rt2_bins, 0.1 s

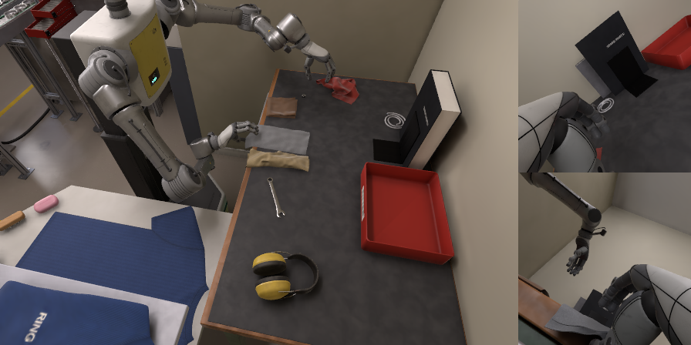R 483 -3 925, 91 28 -31, 30 9 95, 47, tips 14 21 134, 25 83 135, 6 85 135, -11 82 131. L 724 193 1099, 14 -1 -99, -99 9 -14, 55, tips 13 -16 134, 25 -86 136, 7 -87 135, -11 -87 131. Base. Camera 689 -902 1820, -12 61 -78, 98 19 -1

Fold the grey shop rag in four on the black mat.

0 127 128 128 128 128 128 149 128 130 128 128 127 128 128 128 128 128 126 128 128 128 128 128 128 128 121 128 128 128 128 128 128 128 128 128 128 128 128 128 128 128
